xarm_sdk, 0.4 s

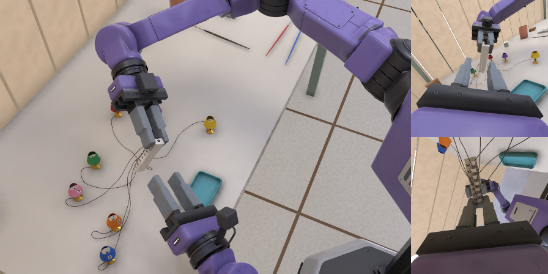R 521 -299 136, -5 94 -32, -85 -21 -49, 19. L 525 -216 115, 22 -97 11, -80 -24 -55, 36. Camera 590 196 774, -20 -58 -79, -94 33 -1
right.set_servo_cartesian([521.0, -298.9, 136.2, -123.6, 54.2, -25.1])
right.set_gripper_position(172)
left.set_servo_cartesian([525.3, -215.5, 115.2, -78.5, -56.2, -177.1])
left.set_gripper_position(326)

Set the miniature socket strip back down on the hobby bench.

right.set_servo_cartesian([532.5, -294.4, 107.0, -160.3, 47.0, -73.3])
right.set_gripper_position(0)
left.set_servo_cartesian([514.2, -168.6, 135.3, -78.2, -56.1, -177.6])
